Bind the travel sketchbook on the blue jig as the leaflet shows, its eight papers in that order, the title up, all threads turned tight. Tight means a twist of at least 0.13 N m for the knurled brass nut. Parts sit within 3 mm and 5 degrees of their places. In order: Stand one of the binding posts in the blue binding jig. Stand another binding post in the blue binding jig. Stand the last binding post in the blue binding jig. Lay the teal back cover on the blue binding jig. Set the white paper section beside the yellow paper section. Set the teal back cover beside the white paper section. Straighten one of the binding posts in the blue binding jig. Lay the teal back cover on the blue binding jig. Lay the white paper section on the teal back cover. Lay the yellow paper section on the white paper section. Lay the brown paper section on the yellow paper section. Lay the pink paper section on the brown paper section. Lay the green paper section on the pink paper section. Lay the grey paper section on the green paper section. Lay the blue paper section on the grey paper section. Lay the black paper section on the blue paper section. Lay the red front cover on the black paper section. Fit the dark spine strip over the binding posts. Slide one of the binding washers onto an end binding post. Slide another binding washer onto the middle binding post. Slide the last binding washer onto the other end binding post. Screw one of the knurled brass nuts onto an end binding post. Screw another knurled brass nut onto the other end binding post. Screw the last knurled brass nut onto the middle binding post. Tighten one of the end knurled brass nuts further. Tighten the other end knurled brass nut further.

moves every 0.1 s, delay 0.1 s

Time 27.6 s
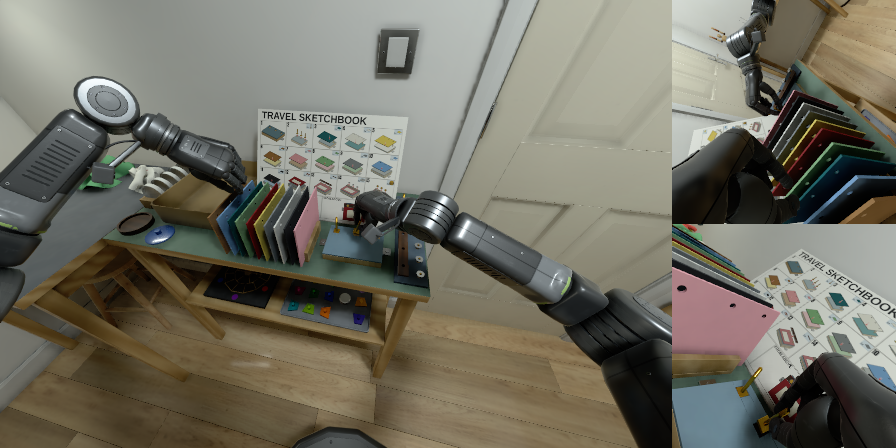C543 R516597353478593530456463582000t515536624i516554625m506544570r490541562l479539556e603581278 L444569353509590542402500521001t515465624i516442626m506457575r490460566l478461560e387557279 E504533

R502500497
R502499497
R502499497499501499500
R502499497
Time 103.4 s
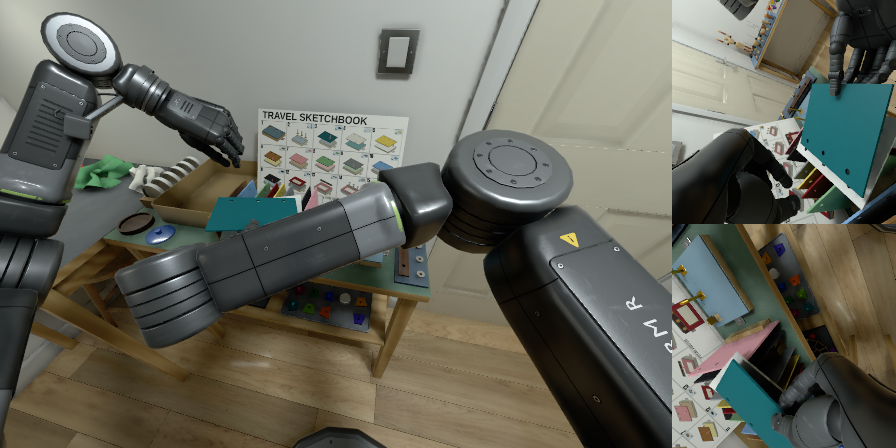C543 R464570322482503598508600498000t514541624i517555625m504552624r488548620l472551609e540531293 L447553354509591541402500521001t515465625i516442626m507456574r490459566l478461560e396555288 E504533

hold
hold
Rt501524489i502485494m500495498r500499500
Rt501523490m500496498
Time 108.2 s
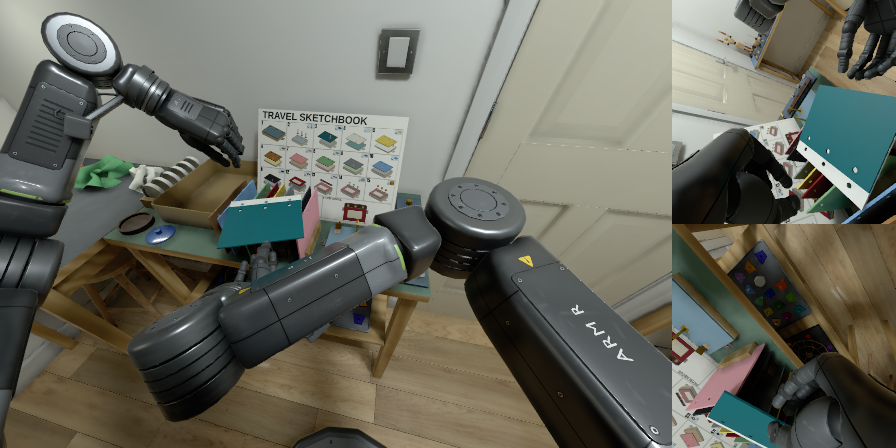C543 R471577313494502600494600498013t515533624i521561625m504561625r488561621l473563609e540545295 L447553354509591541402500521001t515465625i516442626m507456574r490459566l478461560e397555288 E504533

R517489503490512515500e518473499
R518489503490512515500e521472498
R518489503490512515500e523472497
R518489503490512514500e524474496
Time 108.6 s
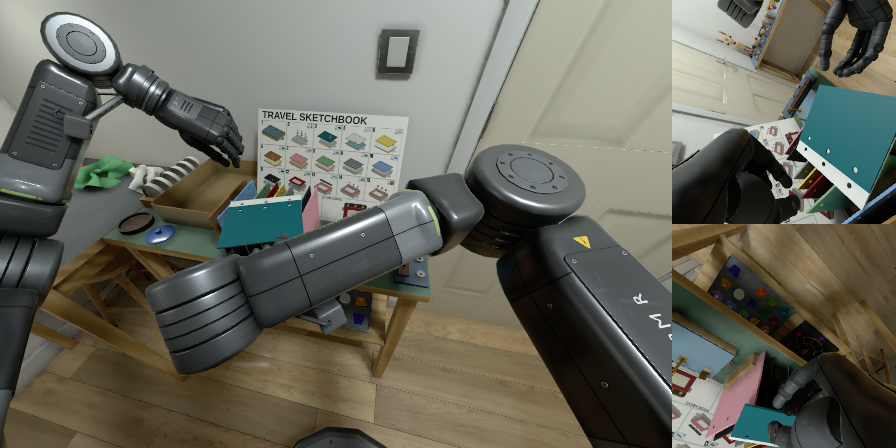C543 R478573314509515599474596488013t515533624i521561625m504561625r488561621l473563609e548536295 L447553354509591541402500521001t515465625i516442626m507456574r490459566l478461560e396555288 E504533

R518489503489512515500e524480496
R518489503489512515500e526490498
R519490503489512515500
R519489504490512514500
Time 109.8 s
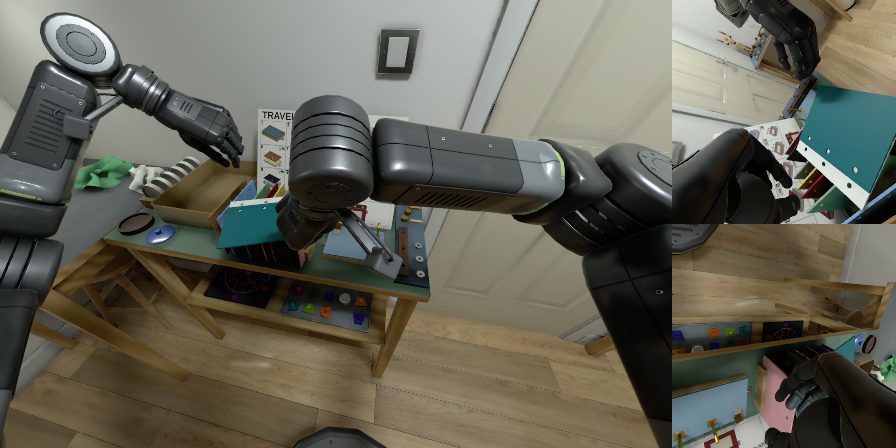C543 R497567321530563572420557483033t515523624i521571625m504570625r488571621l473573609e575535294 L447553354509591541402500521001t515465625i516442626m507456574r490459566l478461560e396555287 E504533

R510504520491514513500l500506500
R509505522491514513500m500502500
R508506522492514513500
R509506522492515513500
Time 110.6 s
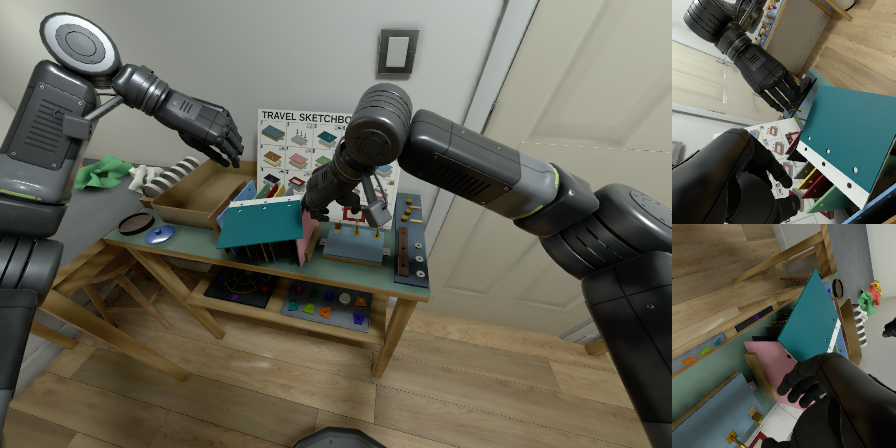C543 R503573337526587542404525508047t515516624i521578625m504577625r488578621l473580609e583547293 L447553353509591541402500521001t515465625i516442626m507456574r490459566l478461560e396555287 E504533

R510506522492514513500
R510506522492515513500e506510498
R510506521492515513500
R510507521492514512500
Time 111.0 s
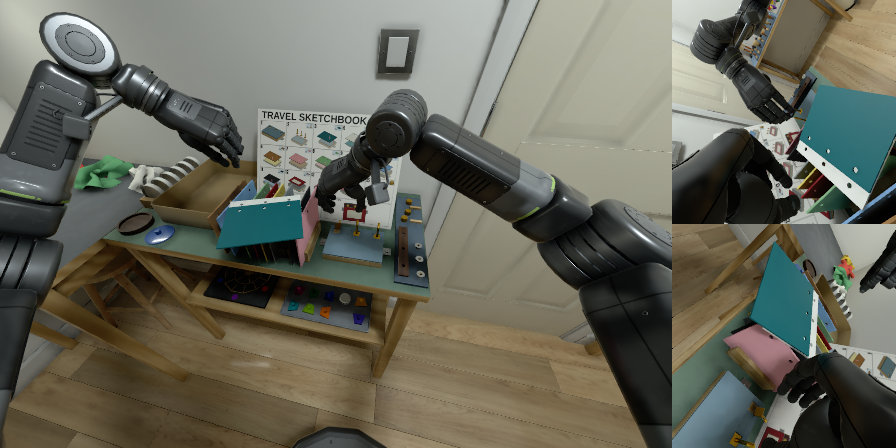C543 R506576345517595528404510525047t515516624i521578625m504577625r488578621l473580609e585552293 L447553353509591541402500521001t515465625i516442626m507456574r490459566l478461560e396555287 E504533

R508506518493512511500
R507505515494510509500
R504502509496506506500
hold
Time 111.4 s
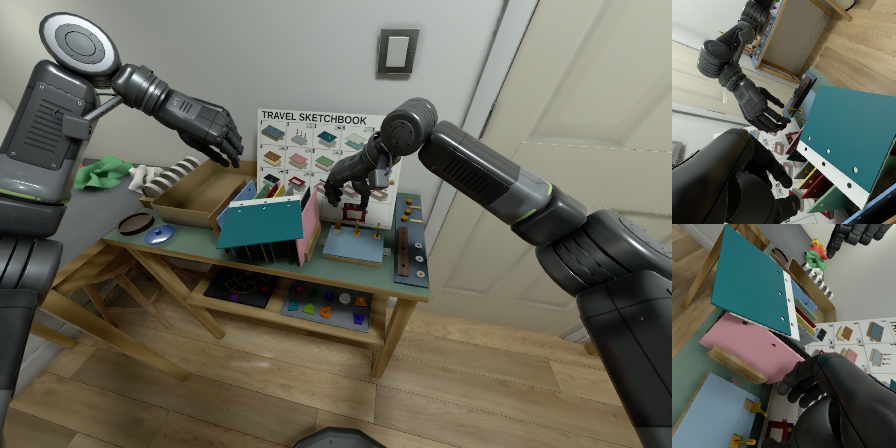C543 R509579352507598516408501539047t515516624i521578625m504577625r488578621l473580609e587556292 L447553353509591541402500521001t515465625i516442626m507456574r490459566l478461560e396555287 E504533

R501499499
R501499498501500500500
hold
hold
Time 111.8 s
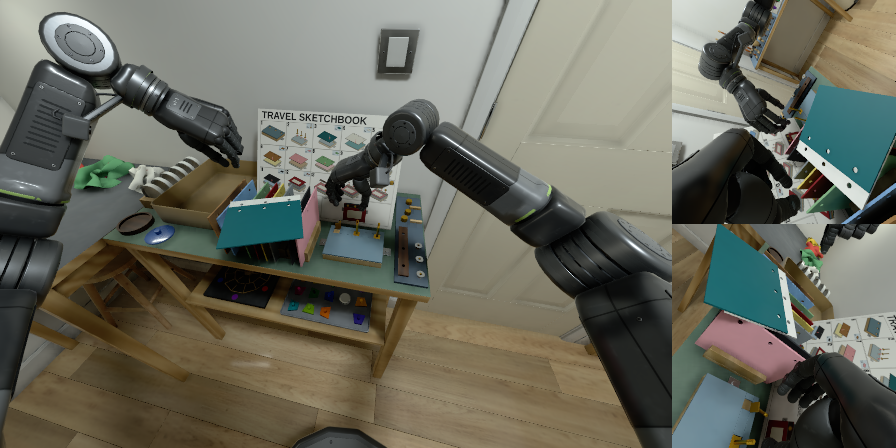C543 R509579352506599516408500540047t515516624i521578625m504577625r488578621l473580609e587556292 L447553353509591541402500521001t515465625i516442626m507456574r490459566l478461560e396555287 E504533

Rt500499500i499502500
Rt500493501i498508501m500490495r500494499l500499500
Rt500484501i497518501m501474480r500478488l502484497
Rt500478500i495520500m502468460r502463464l505465483
Rt501480498i496518497m502479461r502469455l506461462
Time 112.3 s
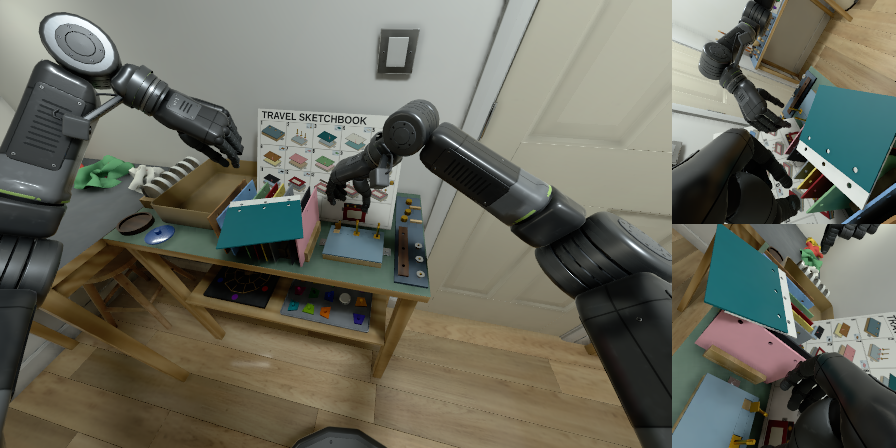C543 R509579352507599516408500540055t515505625i519591627m504558613r488562614l474570608e587557292 L447553353509591541402500521001t515465625i516442626m507456574r490459566l478461560e396555287 E504533

Rt500487497i497511497m501491474r502486460l504477456
Rt500494498m501499488l502493471
Rm500500493l500500489
Rm500500496r500501497l501500498
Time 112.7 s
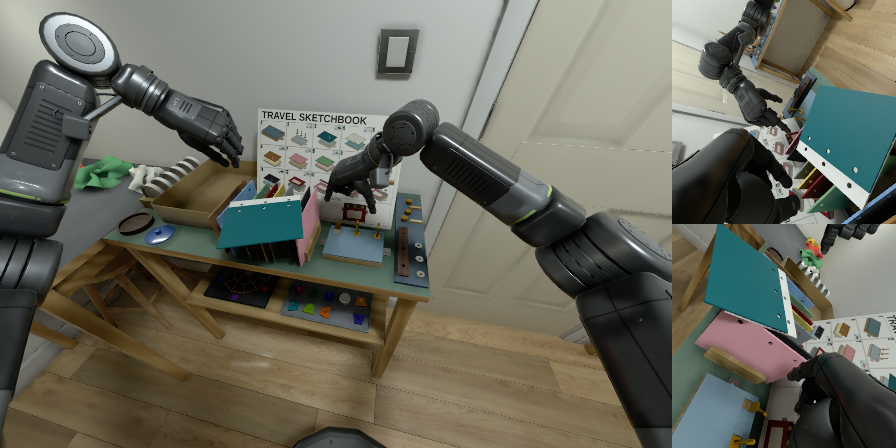C543 R509579352507599516408500540071t515489623i515605624m506544577r490540568l479538563e587557292 L447553353509591541402500521001t515465625i516442626m507456574r490459566l478461560e396555287 E504533

Rl500500498
Rr500500499
Rl500500498
hold
Rl500501499
hold
Rl500501499
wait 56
R499500501500499500500t500510501i500496501
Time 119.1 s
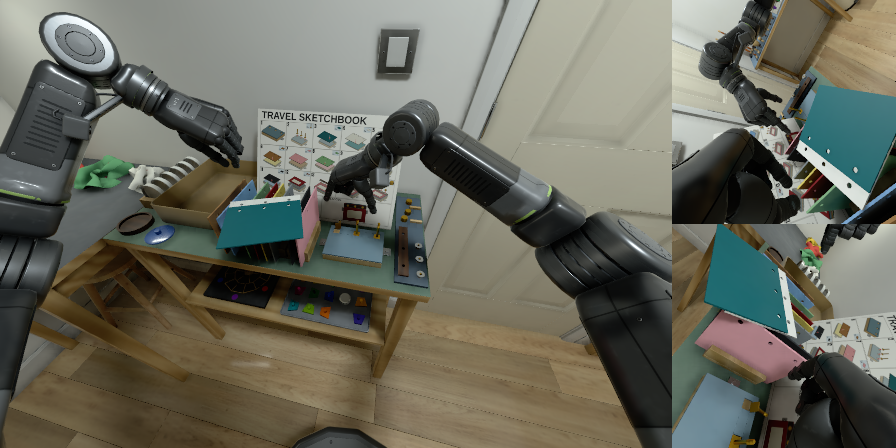C543 R509579352507599516408500540072t515488623i515606624m506543575r490540566l478539560e587557292 L447553353509591541402500521001t515465625i516442626m507456574r490459566l478461560e396555287 E504533

R498502503500497500500t500515502i500491502
R497504504501495500500t500517501i500489501
R498505505501495500500t500514500i500487500
R498505505501496500500t500512500i500488500
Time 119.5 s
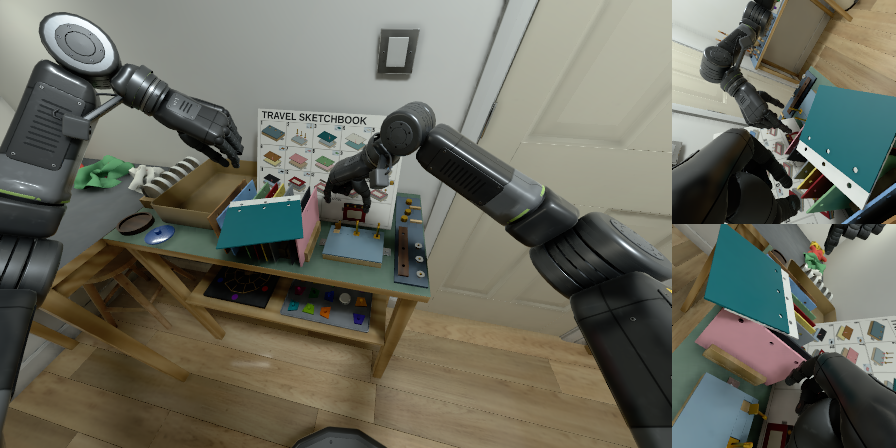C543 R508581353506598517407500536051t515504624i515595625m506543575r490540566l478539560e586557293 L447553353509591541402500521001t515465625i516442626m507456574r490459566l478461560e396555287 E504533

R498504505500496500500t500512500i500487500
R498504504501495500500t500512500i500487500
R498504505501495500500t500511500i500488500
R498505505501495500500t500509500i500488500
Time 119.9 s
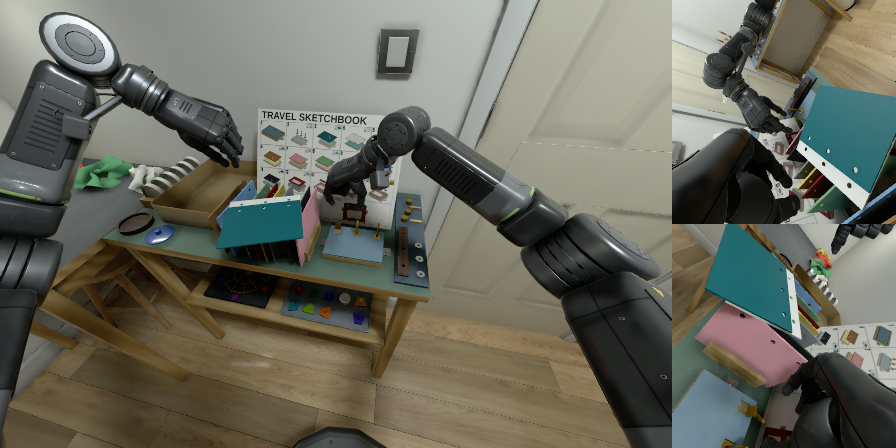C543 R507583356505598518405500530028t515518624i515579625m506543575r490540566l478539560e583558293 L447553353509591541402500521001t515465625i516442626m507456574r490459566l478461560e396555287 E504533

R498505506501495500500t500508500i500488500
R497506505501495500500t500508500i500488500
R497506505501495500500t500501500i500497500m500500499
R497505505500495500500t500503499i500497499m500500497r500501498l501500498
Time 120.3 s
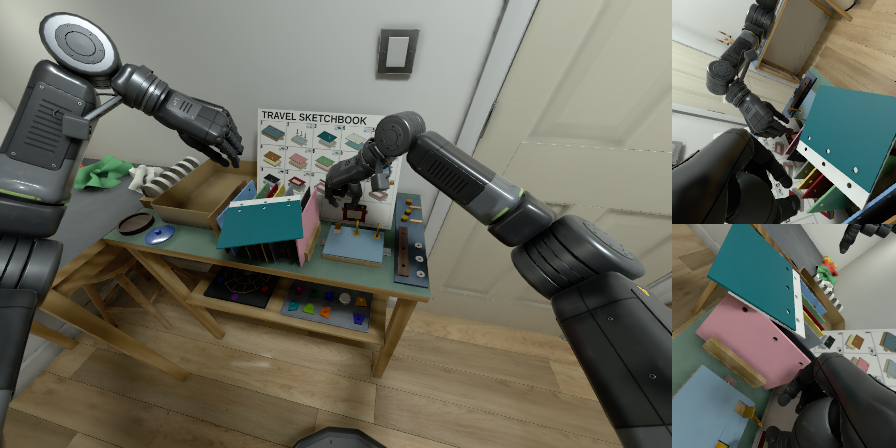C543 R505585358504598519403499524011t515528624i515565625m506543574r490540566l478539560e581559294 L447553353509591541402500521001t515465625i516442626m507456574r490459566l478461560e396555287 E504533

R498505506501495500500t500503500i500497500m500501500r500501500l501500500
R498506505501495499500t500502500i500497500
R499507505501496499500t500501500i500498500m500500499r500500499l500500499
R499509504500497500500t500502500i500499500m500500501r500499501l500500501
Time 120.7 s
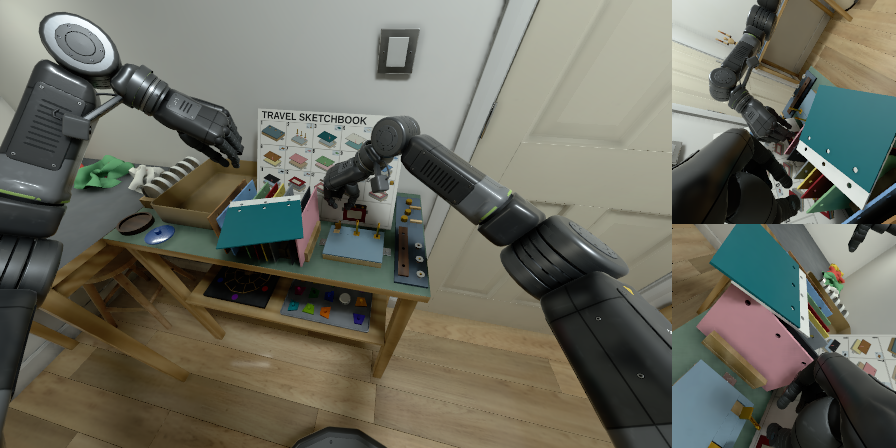C543 R504588361504598520402500518008t515530624i515562625m506544574r490541566l479539559e578560295 L447553353509591541402500521001t515465625i516442626m507456574r490459566l478461560e396555287 E504533

R499510504500498500500t500503499i500497499m500499500r500500499l500500499
R499511503500498500500t500501500i500500501m500500501r500500501l500500501
R500510504501498500500t500502500i500498500
R500511504501498500500i500498500m500500498r500500499l500500499
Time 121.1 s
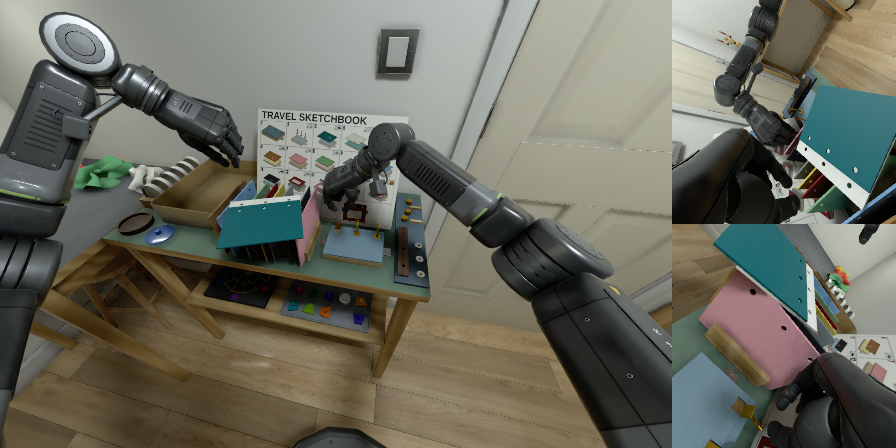C543 R503592363503598520401500515005t515532624i516561626m506543574r490540565l479539559e575562295 L447553353509591541402500521001t515465625i516442626m507456574r490459566l478461560e396555287 E504533

R500510504501498500500t500500501i500501500m500500501r500500501l500500501
R500509502500498500500m500500501
R500508501t500499500r500500501l500500501
R500506501
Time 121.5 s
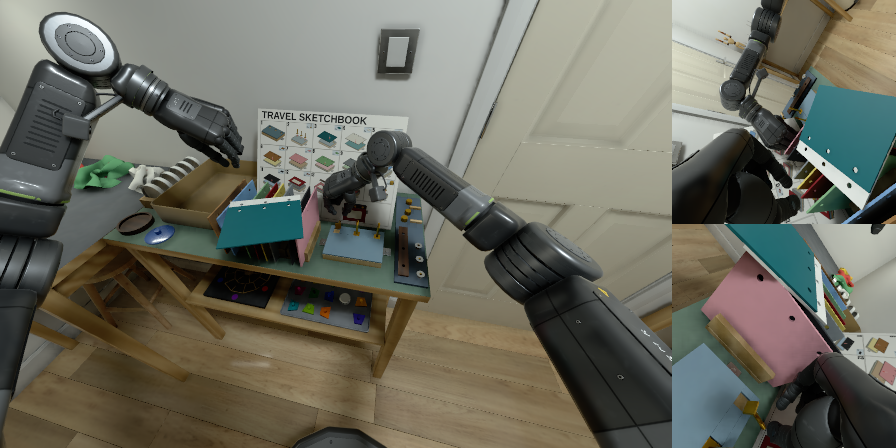C543 R503596364503598520401500512005t515532625i516561626m506544574r490540566l479539560e573564295 L447553353509591541402500521001t515465625i516442626m507456574r490459566l478461560e396555287 E504533

R501506501
R502506500
R501506500
R501505500
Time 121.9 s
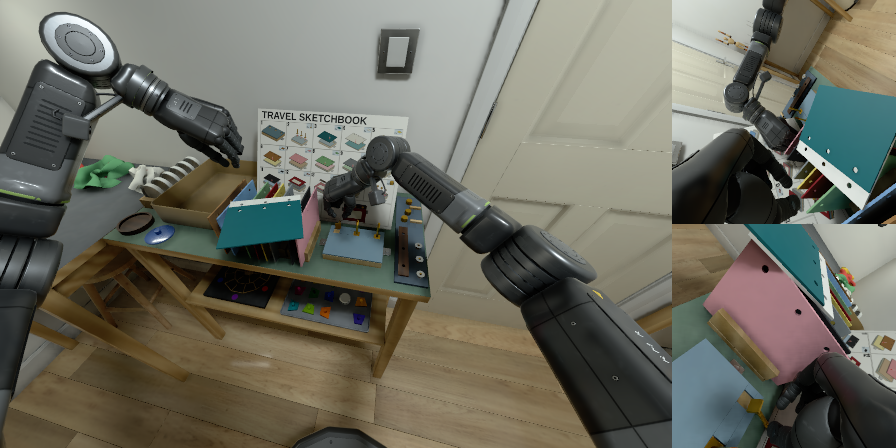C543 R503599365503598520401500512006t515532624i516562626m506544574r490540566l478539560e572565295 L447553353509591541402500521001t515465625i516442626m507456574r490459566l478461560e396555287 E504533

R501504500
R501503500
hold
hold
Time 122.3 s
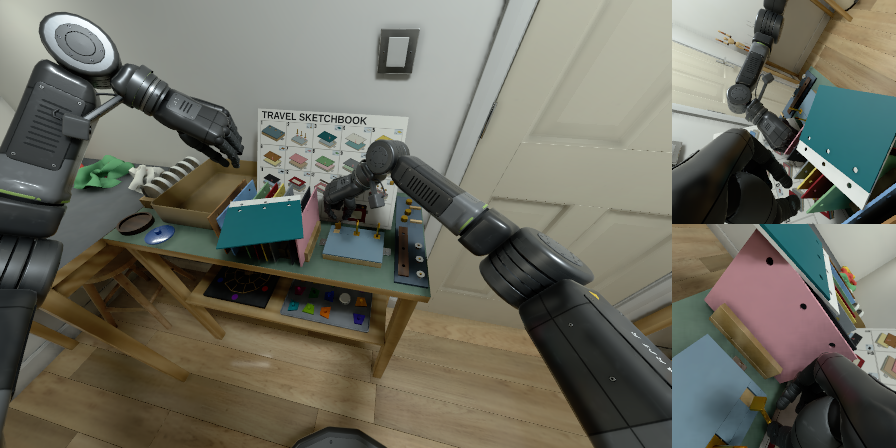C543 R503601366503598520401500512006t515532624i516562626m506544574r490540566l478539560e572566295 L447553353509591541402500521001t515465625i516442626m507456574r490459566l478461560e396555287 E504533

hold
R501504500
R501510501
R501513502
R500511501501500500500
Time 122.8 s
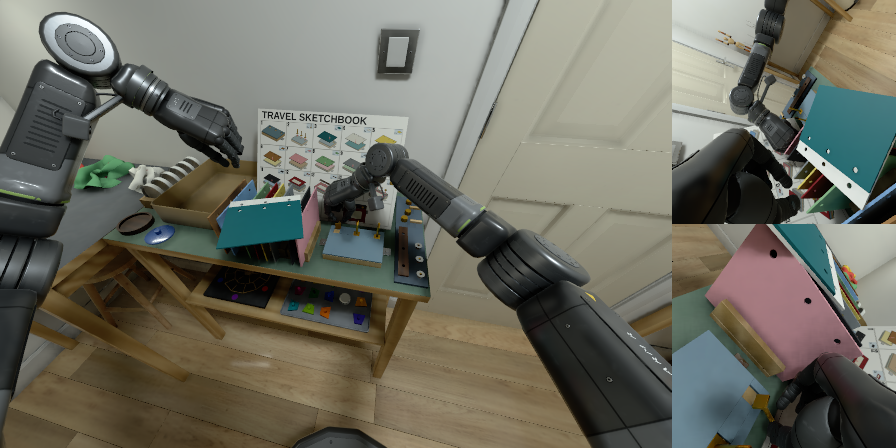C543 R503604366503598520401500512006t515532624i516562626m506544574r490540566l478539560e572567295 L447553353509591541402500521001t515465625i516442626m507456574r490459566l478461560e396555287 E504533

R500509501
R501508501e499501500
R502505500
hold
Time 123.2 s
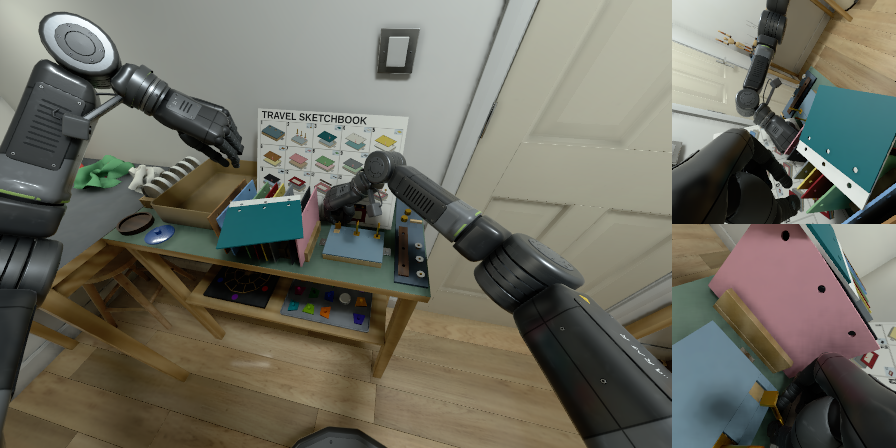C543 R503608367503598521401500512006t515532624i516562626m506544574r490540566l478539560e571569295 L447553353509591541402500521001t515465625i516442626m507456574r490459566l478461560e396555287 E504533

R501499499
Rt500503500i500497500
Rt500505500i500494500
hold
Rt500502500i501497499
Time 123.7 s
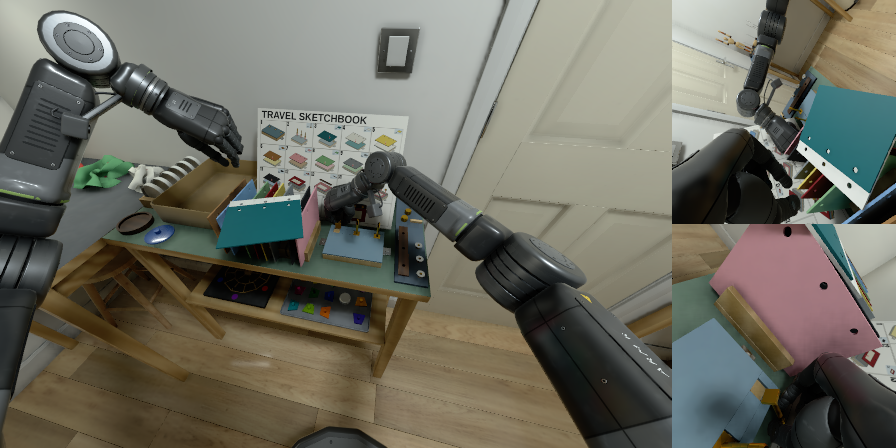C543 R503608367503598521401500512002t515534624i516559626m506544574r490540566l478539560e571568295 L447553353509591541402500521001t515465625i516442626m507456574r490459566l478461560e396555287 E504533

Rt500503499i501496498m500500498r500500498l501500498
Rt500500499i500499500m500500499r500500499l501500500
Rt500502499i500496499m500500498r500500499l500500499
Rm500500498r500500498l500500498
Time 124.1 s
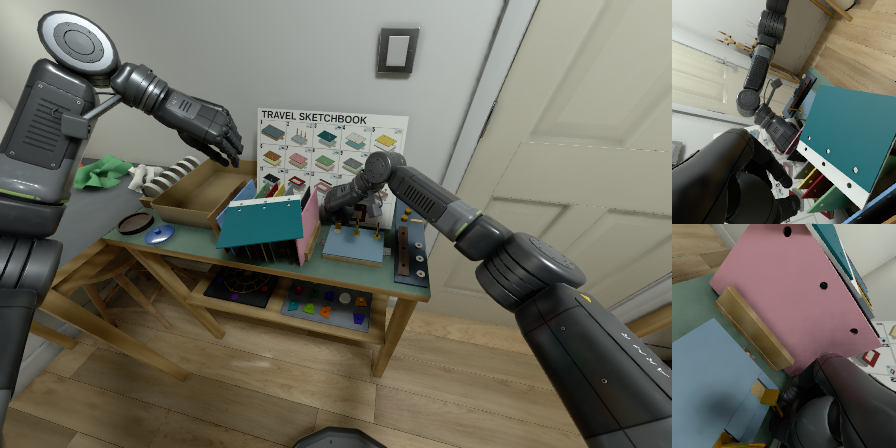C543 R503608367503598521401500512000t515537624i516555625m506544573r490540565l479539559e571568295 L447553353509591541402500521001t515465625i516442626m507456574r490459566l478461560e396555287 E504533

Rm500500497
Rt500503500i500498500r500500497l500500498
Ri500499500m500500498r500501498
hold
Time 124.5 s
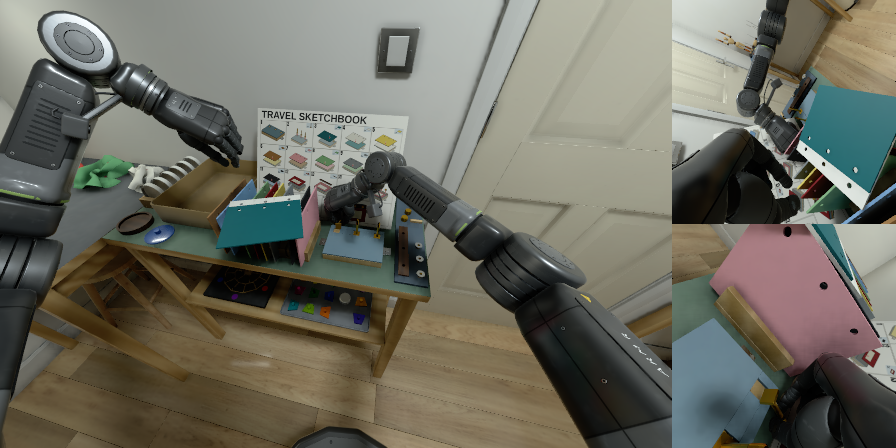C543 R503608367503598521401500512000t515537624i516554625m506544571r490540563l479539557e571568295 L447553353509591541402500521001t515465625i516442626m507456574r490459566l478461560e396555287 E504533

R501498499i500497499l500500499
R501496499
R501495499i500498499
R501493499
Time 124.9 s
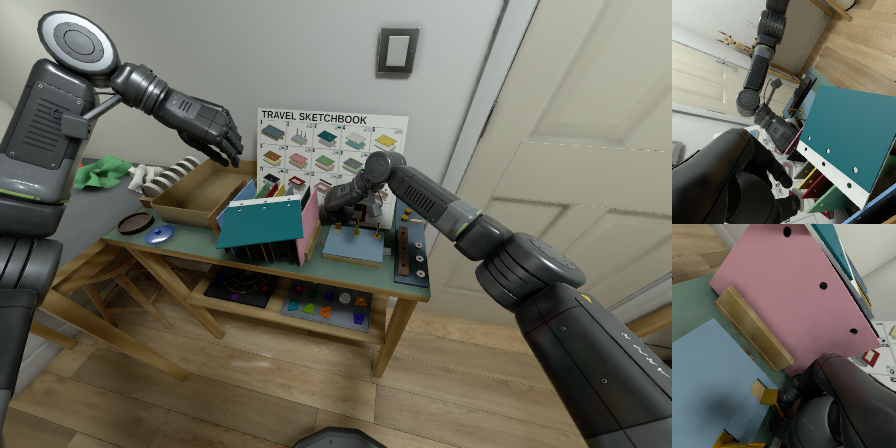C543 R503608367503598521401500512000t515537624i516554625m506544570r490541562l478539556e571568295 L447553353509591541402500521001t515465625i516442626m507456574r490459566l478461560e396555287 E504533

R501493499t500501500i500499500m500500501r500500501l501500501
R501491499t500502499
R500491498i500499500
R500490498
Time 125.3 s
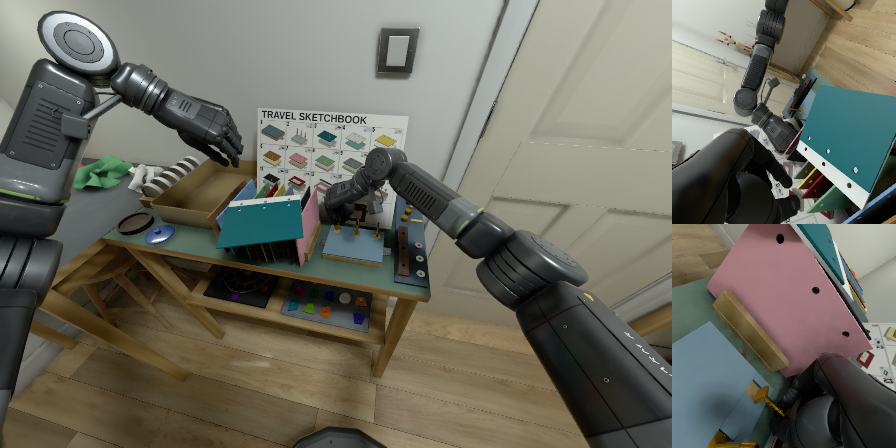C543 R503605367503598521401500512000t515538624i516553625m506544570r490541562l479539556e571567295 L447553353509591541402500521001t515465625i516442626m507456574r490459566l478461560e396555287 E504533

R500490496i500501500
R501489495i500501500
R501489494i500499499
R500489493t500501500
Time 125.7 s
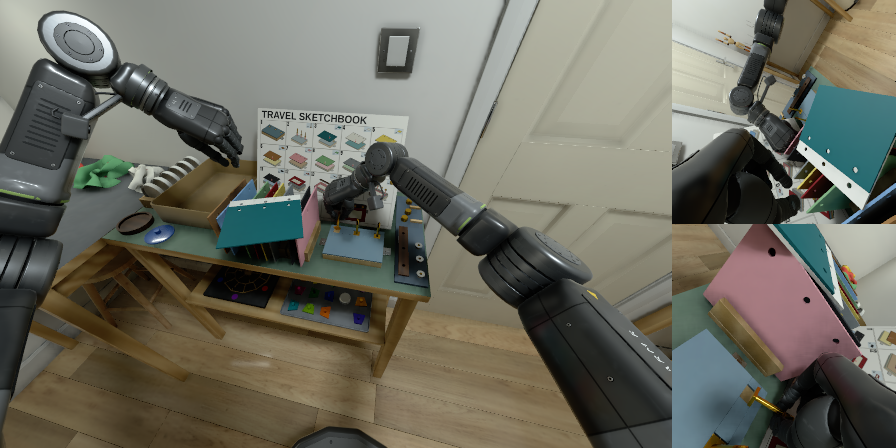C543 R503602366503598521401500512000t515539623i516554625m506544570r490541563l479539557e572566295 L447553353509591541402500521001t515465625i516442626m507456574r490459566l478461560e396555287 E504533

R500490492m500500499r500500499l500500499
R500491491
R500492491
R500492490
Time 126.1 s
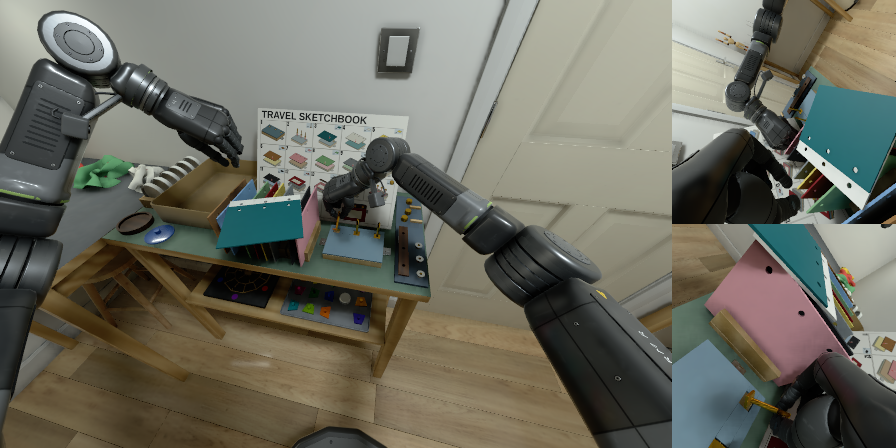C543 R503599364503598521401500512000t515539623i517553624m506544570r490541562l479539556e574565295 L447553353509591541402500521001t515465625i516442626m507456574r490459566l478461560e396555287 E504533

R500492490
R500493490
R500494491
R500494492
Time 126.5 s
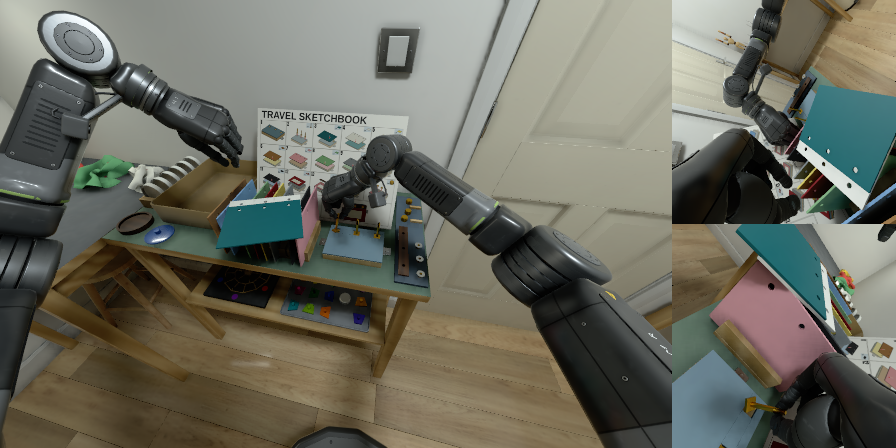C543 R502596361503598521401500512000t515539623i517553624m506544570r490541562l479539556e576565294 L447553353509591541402500521001t515465625i516442626m507456574r490459566l478461560e396555287 E504533

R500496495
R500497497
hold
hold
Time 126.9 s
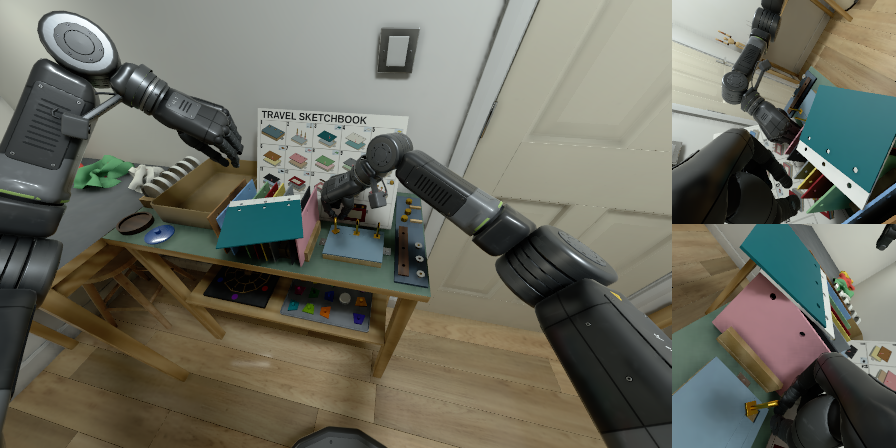C543 R502595359503598521401500512000t515539623i517553624m506544570r490541562l479539556e577564294 L447553353509591541402500521001t515465625i516442626m507456574r490459566l478461560e396555287 E504533

R501498500
R501498502t500499500i500501500
Rt500495501i499506501m500500502r500500502l500500502
Rt500491501i499510501l500500503
Rt500491501i499510501m500500502l500500504
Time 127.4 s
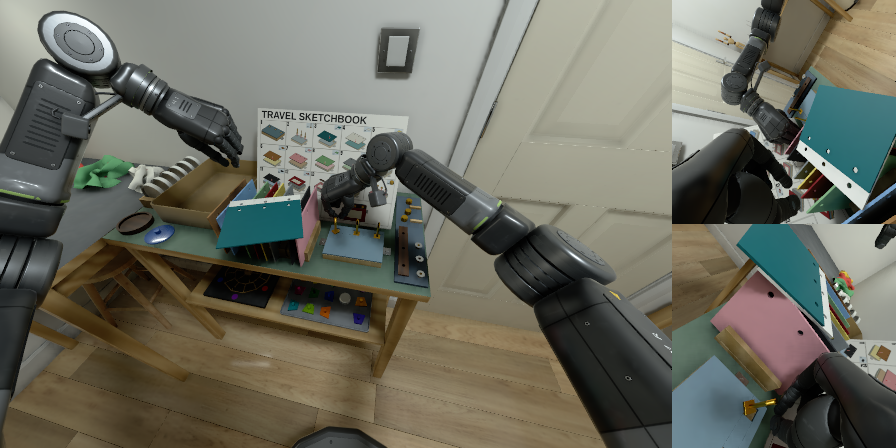C543 R502595360503598521401500512000t515538624i516554624m506544570r490541562l479539556e577564294 L447553353509591541402500521001t515465625i516442626m507456574r490459566l478461560e396555287 E504533

R501499498m500500502r499500502l500500502
R500500497496500502500m500500502
R500502495493501503500
R499503494490501504500m500500501r500499501
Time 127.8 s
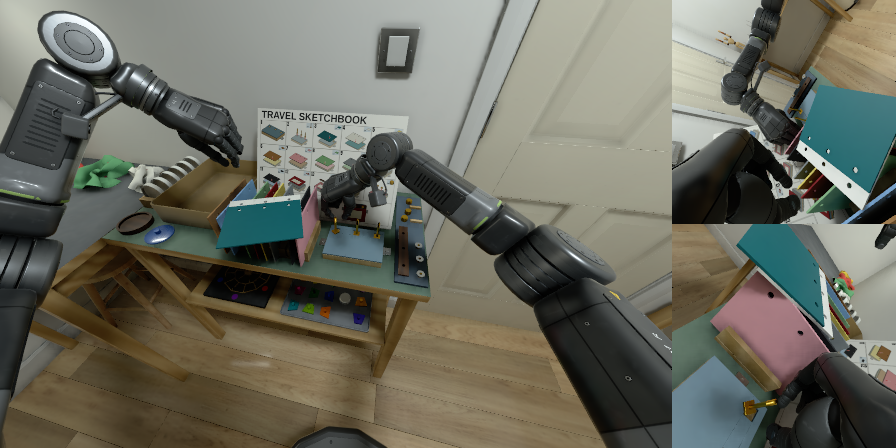C543 R502595359502598520401500512009t515530625i516564625m506544573r490541565l478539559e577564294 L447553353509591541402500521001t515465625i516442626m507456574r490459566l478461560e396555287 E504533

R499503493490501504500
R498502493489501505500
R499502494491500504500
R500501496494500503500
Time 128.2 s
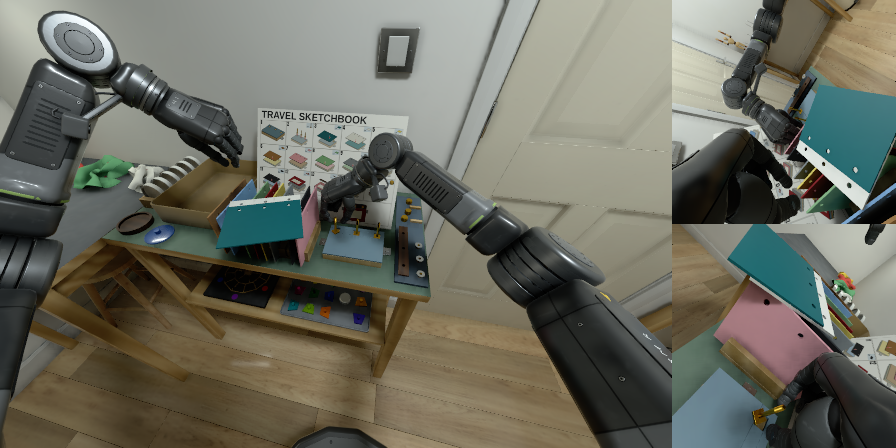C543 R501596357497600506401496514010t515529625i516564625m506544574r490540566l478539559e574566294 L447553353509591541402500521001t515465625i516442626m507456574r490459566l478461560e396555287 E504533

hold
hold
hold
R500499498
Rt500504500i500497500
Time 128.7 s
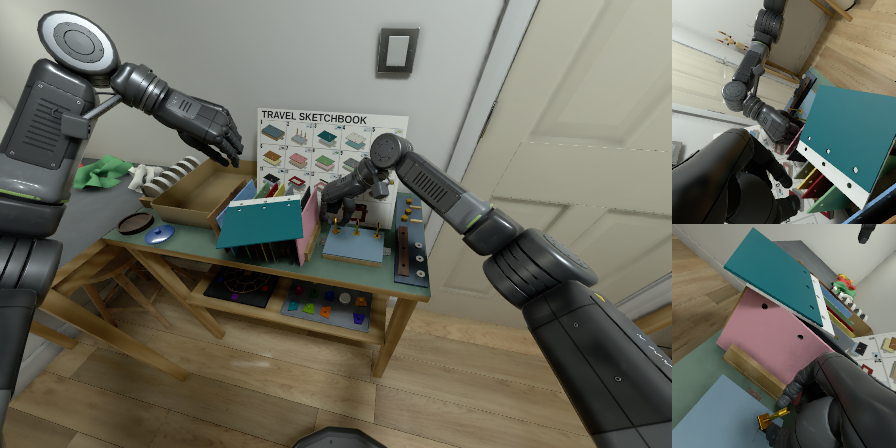C543 R501597356494600501401494514010t515529625i516564625m506544574r490540566l478539559e573566295 L447553353509591541402500521001t515465625i516442626m507456574r490459566l478461560e396555287 E504533

Rt500506500i500495500
Rt500506500i500495500
Rt500505500i501495500
Rt500503499i501497499
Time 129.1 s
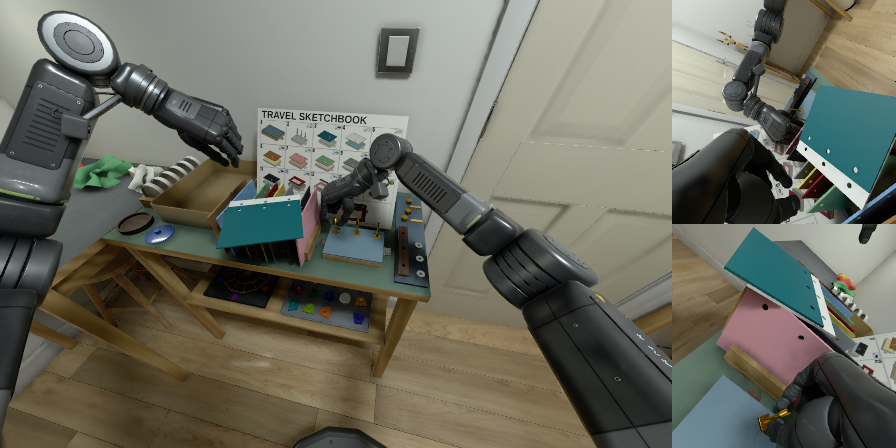C543 R501597355494600501401494514003t515534625i516560626m506544574r490540566l478539559e573566295 L447553353509591541402500521001t515465625i516442626m507456574r490459566l478461560e396555287 E504533

Rt500504499i501496499m500499498r500500498l501500498
Rt500502499i500499499m500499500r500500501l501500500
R501497498t500503499i500497499m500500499r500500499l500500499
R501494498m500500498r500501498l500500499
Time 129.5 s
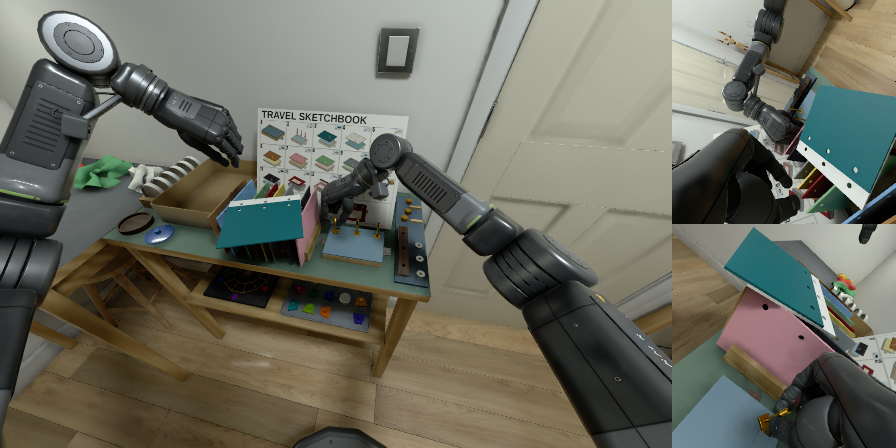C543 R501597355494600501401494514000t515537624i517557625m506543573r490540565l479539558e573566295 L447553353509591541402500521001t515465625i516442626m507456574r490459566l478461560e396555287 E504533

R501491499500501500500m500500497r500500497l500500498
R501490499500502500500i500498500m500500497r500501498l500500498
R502493498501506502500r500500498
R502496498502510503500
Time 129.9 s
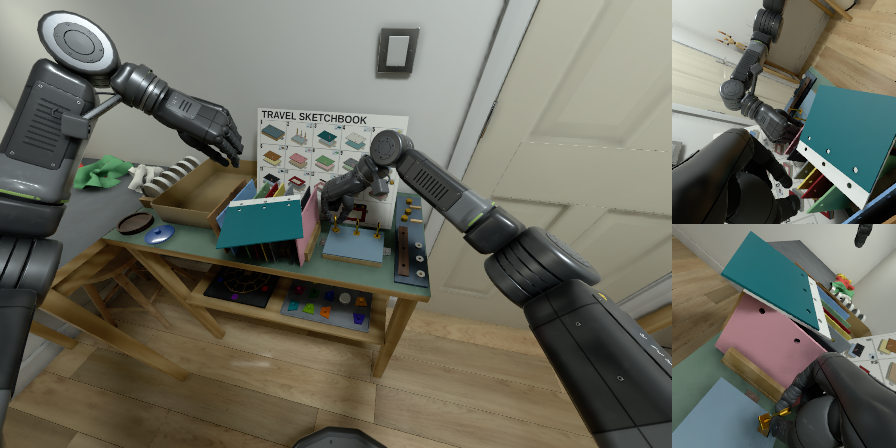C543 R501595355494600501401494515000t515538624i516556625m507544571r490540563l478539557e574565295 L447553353509591541402500521001t515465625i516442626m507456574r490459566l478461560e396555287 E504533

R503499498503514504500
R503499498503515505500
R503500498503516506500
R503500498503516506500e519506492
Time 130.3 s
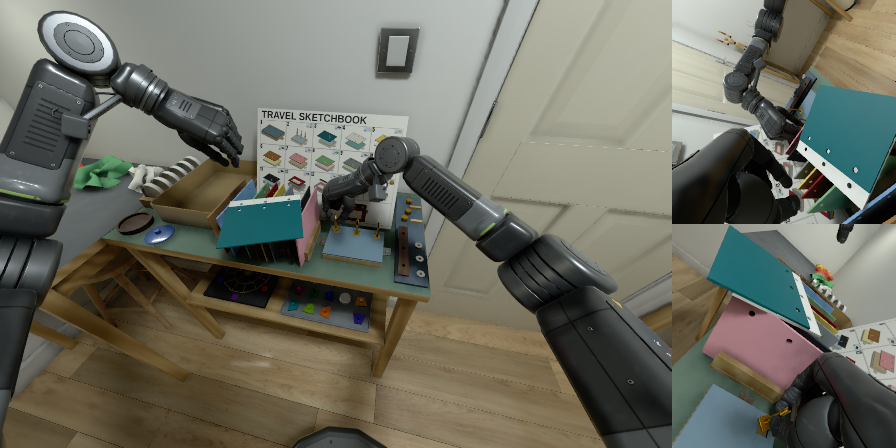C543 R501594355490599505405489530000t515538624i516556625m507544570r490540562l478539556e580568293 L447553353509591541402500521001t515465625i516442626m507456574r490459566l478461560e396555287 E504533

R503500498503516505500
R503499498503515505500
R503500497503515505500
R502501497503516506500
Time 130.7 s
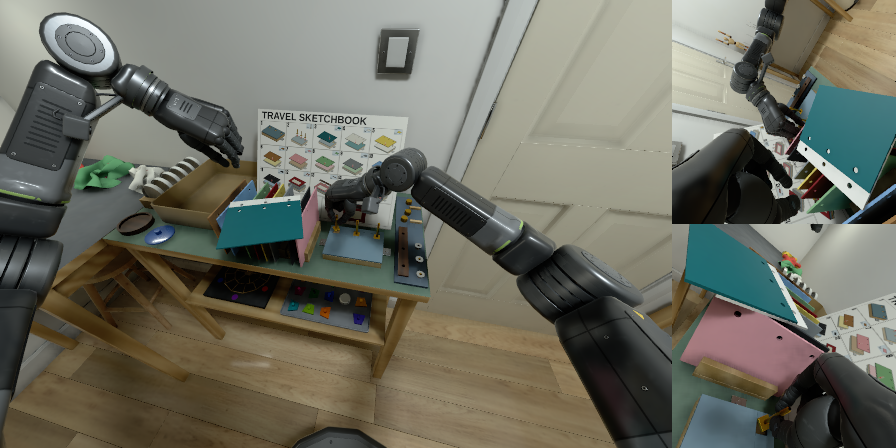C543 R502595355485598512414481548000t515538624i516556625m507544570r490540562l478539556e587571290 L447553353509591541402500521001t515465625i516442626m507456574r490459566l478461560e396555287 E504533

R503500498503516505500
R502500498503516505500
R502499498503516505500
R502500497503516506500
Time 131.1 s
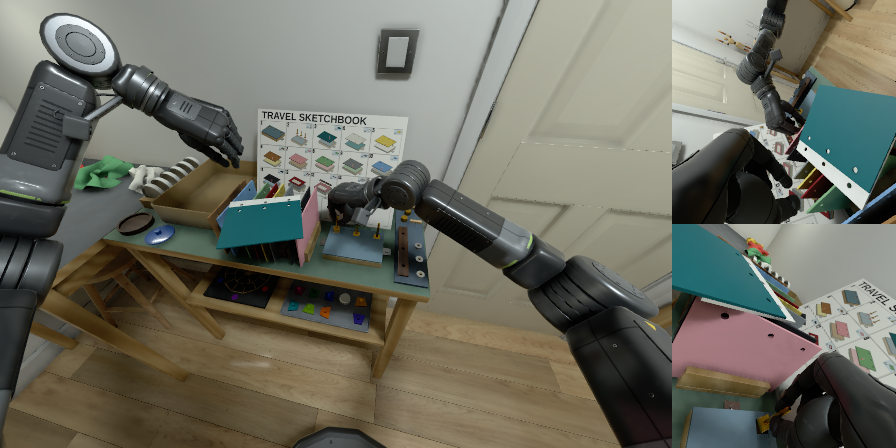C543 R502595355482597519428474564000t515538624i516556625m507544570r490540562l478539556e591574287 L447553353509591541402500521001t515465625i516442626m507456574r490459566l478461560e396555287 E504533

R502499497503515506500
R503500498503515505500
R502499498503514504500
R502500498503512503500
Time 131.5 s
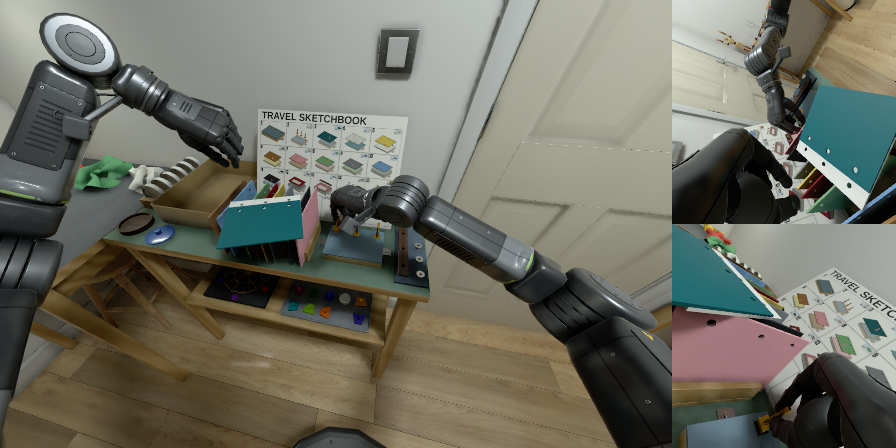C543 R503595355480594527444466576000t515538624i516556625m507544570r490540562l478539556e592578285 L447553353509591541402500521001t515465625i516442626m507456574r490459566l478461560e396555287 E504533

R501499498502507502500
hold
hold
hold
